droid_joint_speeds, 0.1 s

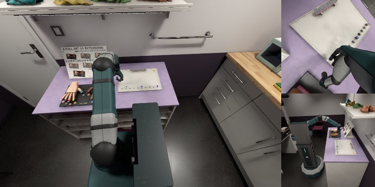R joints 87 57 67 56 90, 125 -636 73, 60 3 -80, -80 -5 -60, 30, tips 15 15 110, 16 77 109, 6 43 74. Torso joints 656. Base. Head -94 52. Camera -65 97 781, -4 -62 -78, -100 7 0

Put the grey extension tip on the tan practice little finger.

[0.02, -0.19, 0.43, -0.56, -1.17, 0.73, -0.009, -0.059, 0.037, -0.007, 0.040, 0.009, 0.000, 0.000, 0.000, 0.000, 0.000, 0.000, 0.00, 0.00, 0.00]
